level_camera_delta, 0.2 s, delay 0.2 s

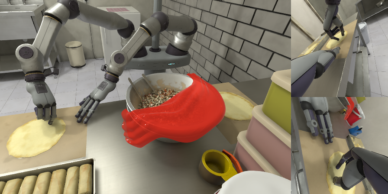R -384 466 466, -24 95 -21, 72 2 -70, 7, tips 17 31 137, 24 71 138, 6 36 99, -11 30 88. L -199 508 572, -4 100 -6, 58 7 81, 34, tips 61 -114 82, 33 -159 106, 6 -171 110, -22 -162 105. Camera 486, 1 60 80, 100 -2 0

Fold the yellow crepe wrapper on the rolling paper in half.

R494501524500500500499t500500500i500500500m500500500r500500500 L503505504502500499497t501500500i500500500m500506507r500500500
